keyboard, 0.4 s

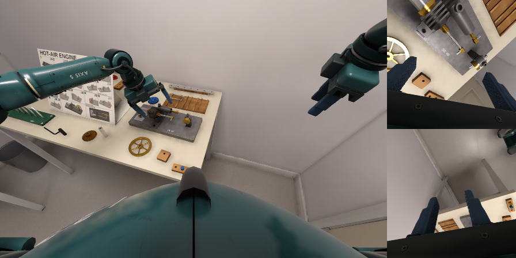R 311 243 288, 0 98 17, -50 15 -85, 44. L -149 397 446, 32 94 11, 89 -34 30, 110. Base. Head 0 50. Camera 561, 0 77 64, 100 0 0

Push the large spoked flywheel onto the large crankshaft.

B 0 -16 2.3
